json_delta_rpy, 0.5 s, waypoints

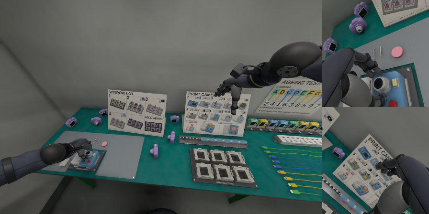R 450 -308 387, 0 0 -100, 100 0 0, 96, tips 15 -12 123, 21 106 124, 4 106 125, -13 107 122, -28 104 102. L 469 366 75, -1 0 -100, -99 -15 1, 37, tips 15 -21 124, 24 -73 125, 6 -73 125, -10 -40 66, -21 -39 60. Base. Camera 134 -9 657, 76 -8 -65, -11 -99 0

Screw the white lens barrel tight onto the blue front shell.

{"right": {"position": {"x": 0.6, "y": 1.1, "z": -0.3}}, "left": {"position": {"x": 0.9, "y": -0.5, "z": -1.1}, "rotation": {"roll": 0.4, "pitch": -0.5, "yaw": 59.1}, "thumb": {"thumb_x": 0.6, "thumb_y": 0.2, "thumb_z": 0.0}, "index": {"index_x": 0.5, "index_y": -0.6, "index_z": -0.3}, "middle": {"middle_x": 0.0, "middle_y": -0.1, "middle_z": 0.0}, "ring": {"ring_x": 0.0, "ring_y": 0.8, "ring_z": -0.5}, "little": {"little_x": 0.2, "little_y": 0.0, "little_z": 0.0}}}
